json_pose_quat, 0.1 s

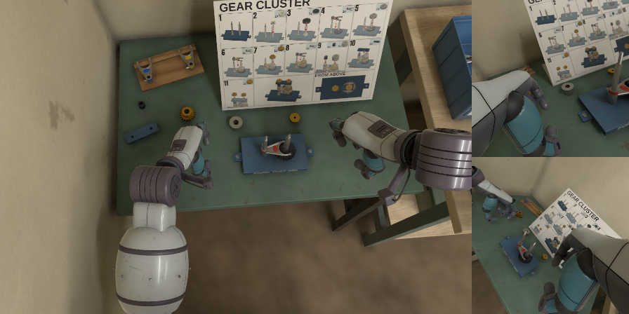R 575 -148 1060, -1 0 -100, 96 29 -1, 20, tips 25 30 134, 26 86 135, 9 54 93. L 718 142 886, 0 -33 -94, -97 22 -8, 20, tips 24 -30 133, 25 -87 135, 9 -55 93. Camera 369 153 1849, 32 -8 -95, -26 -97 -1
{"right": {"position": [0.575, -0.148, 1.060], "rotation": [0.001, -0.598, -0.802, 0.003], "gripper": 0.020, "thumb": [0.025, 0.030, 0.134], "index": [0.026, 0.086, 0.135], "middle": [0.009, 0.054, 0.093]}, "left": {"position": [0.718, 0.142, 0.886], "rotation": [0.103, 0.612, -0.773, 0.133], "gripper": 0.020, "thumb": [0.024, -0.030, 0.133], "index": [0.025, -0.087, 0.135], "middle": [0.009, -0.055, 0.093]}}

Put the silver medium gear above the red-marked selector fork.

{"right": {"position": [0.575, -0.148, 1.059], "gripper": 0.021}, "left": {"position": [0.699, 0.189, 0.888], "rotation": [0.081, 0.703, -0.696, 0.125], "thumb": [0.024, -0.029, 0.134], "middle": [0.009, -0.055, 0.092]}}
